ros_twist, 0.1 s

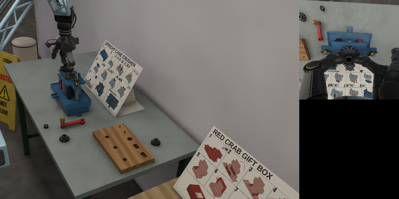R 594 554 229, 0 0 -100, 1 100 0, 18, tips 0 -22 158, 30 121 160, 0 19 160, -30 118 162. Base. Camera 86 -879 973, 51 69 -52, 83 -54 10

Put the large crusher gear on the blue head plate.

twist: {linear: {x: -0.003, y: 0.002, z: -0.026}, angular: {x: 0.00, y: 0.00, z: 0.00}}
gripper: {position: 0.003}
thumb: {thumb_x: 0.000, thumb_y: 0.000, thumb_z: 0.000}
index: {index_x: 0.000, index_y: 0.000, index_z: 0.000}
middle: {middle_x: 0.000, middle_y: 0.000, middle_z: 0.000}
ring: {ring_x: 0.000, ring_y: 0.000, ring_z: 0.000}
cmd_vel: {linear: {x: 0.000, y: 0.000}, angular: {z: 0.00}}
